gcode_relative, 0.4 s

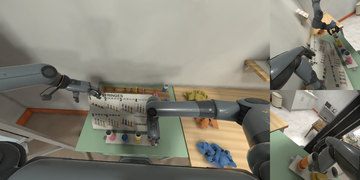R 288 -98 141, 0 0 -100, -100 -4 0, 44, tips 17 17 124, 26 77 125, 6 77 125, -13 40 66. L 420 280 315, 0 0 -100, -34 94 0, 96, tips 17 13 122, 29 -106 123, 6 -107 125, -13 -40 66. Base. Camera 126 4 785, 61 3 -79, 5 -100 0

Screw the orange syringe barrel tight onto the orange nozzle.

T1 G91 G1 X0.8 Y-1.5 Z-0.2 A0.5 B0.2 C44.7 S44.7
